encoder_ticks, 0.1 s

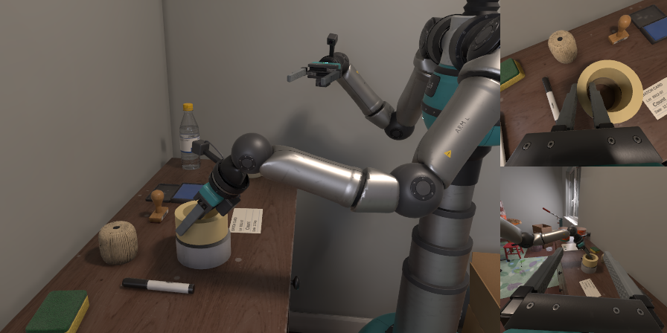R joints 5 24 17 130 -81 75 -39, 355 -93 329, 37 92 -7, 93 -37 1, 80. L joints 30 27 -9 79 -139 68 -18, 578 260 87, 60 -21 -77, -35 -94 -1, 21. Torso joints 281. Camera 355 935 477, 13 -93 -35, -99 -14 0
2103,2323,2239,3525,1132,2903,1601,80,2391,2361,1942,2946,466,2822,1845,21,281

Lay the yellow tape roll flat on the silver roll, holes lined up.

2103,2323,2239,3525,1132,2903,1601,80,2388,2359,1940,2941,466,2813,1842,0,281
